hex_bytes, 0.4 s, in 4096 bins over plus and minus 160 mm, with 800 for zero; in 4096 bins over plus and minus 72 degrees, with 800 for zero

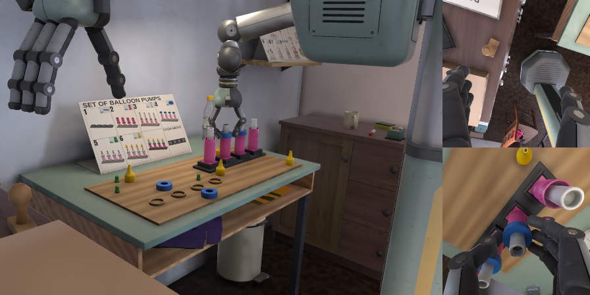R 30 284 1237, 1 100 1, -100 1 -7, 38, tips 0 -27 145, 23 24 146, 0 29 147, -23 24 146. L -185 75 519, 0 100 0, 47 0 88, 126, tips 0 76 145, 23 -74 147, 0 -74 147, -23 -74 147. Base. Camera 398, 1 26 96, 100 -5 0

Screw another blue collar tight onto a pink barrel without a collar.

8018028027F880AD0AD088007E180D80080F7FF80081B80E8008117FF800800800800800800000800800800800800800800800800800800800800800800
